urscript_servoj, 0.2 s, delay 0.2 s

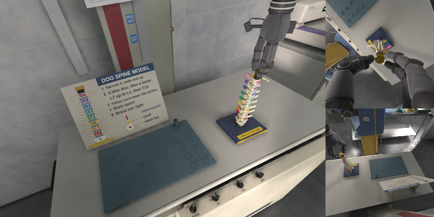R joints 154 46 -141 126 -68 33 -158, 587 -334 308, -1 0 -100, 71 -71 -1, 28, tips 0 -26 176, 15 24 178, -15 25 178. Torso joints 654. Base. Camera 264 183 616, 69 -27 -67, -44 -89 -9
servoj([2.6799, 0.8052, -2.4676, 2.1974, -1.1935, 0.5683, -2.7634])
rq_move(208)
set_thumb([0.000, -0.026, 0.176])
set_index([0.015, 0.024, 0.178])
set_middle([-0.015, 0.025, 0.178])
set_torso([0.654])
set_base([0.000, 0.000, 0.0000])

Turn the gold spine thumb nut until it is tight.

servoj([2.6794, 0.8062, -2.4675, 2.1969, -1.1934, 0.5692, -2.7862])
rq_move(219)
set_thumb([0.000, -0.021, 0.176])
set_index([0.015, 0.018, 0.178])
set_middle([-0.015, 0.020, 0.178])
